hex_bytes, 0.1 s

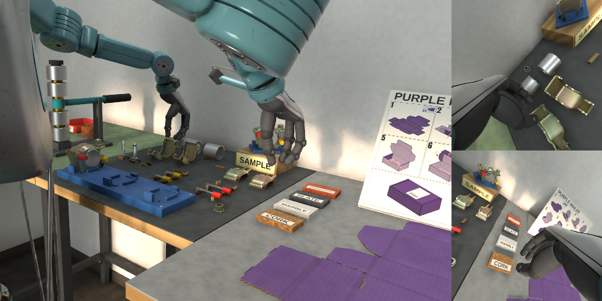R 111 190 693, -1 100 0, 82 0 57, 17, tips 15 31 124, 21 63 125, 4 63 125. L -151 264 1172, -20 95 -23, -62 -30 -73, 26, tips 15 -27 124, 24 -68 126, 6 -67 126. Base. Camera 335, 1 25 97, 100 -6 0

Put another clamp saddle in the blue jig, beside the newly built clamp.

800800800800800800D1F8008008008008008008008008007FF7F086D800800800B96800800800800800800800800800800800800
